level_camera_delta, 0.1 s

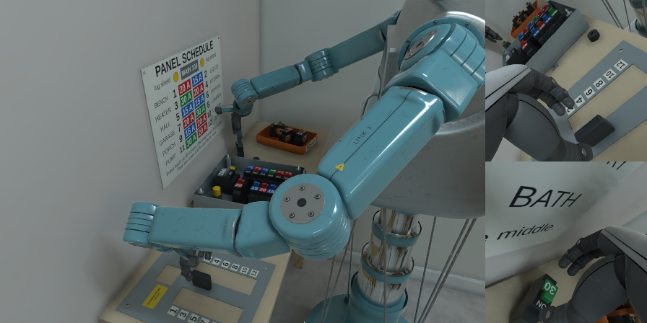R -32 539 1097, 1 100 0, -12 0 99, 55, tips 15 12 124, 24 82 125, 6 82 125. L -119 568 513, 0 100 0, -39 0 -92, 52, tips 15 -13 124, 24 -80 126, 6 -80 126. Base. Camera 631, -2 51 86, 100 3 0

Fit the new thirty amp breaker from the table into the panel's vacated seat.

R501504500500500500499t500500500i500500500m500501500 L500500500500500500501t500500500i500500500m500500500 B500500500
